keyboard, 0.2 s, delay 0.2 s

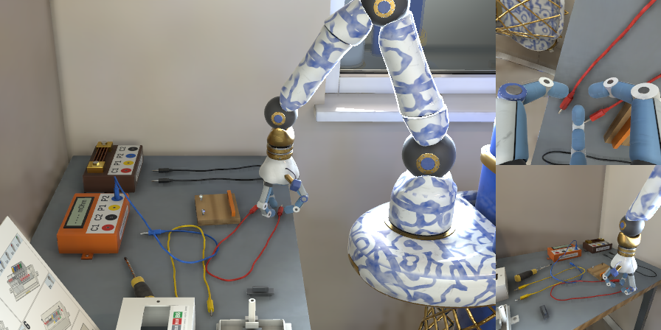R 78 808 1405, 0 100 0, -99 0 15, 30, tips 0 -23 132, 20 12 132, -20 12 133. Base. Camera 833, 0 44 90, 100 -1 0

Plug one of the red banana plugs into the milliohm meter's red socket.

> f11 w3
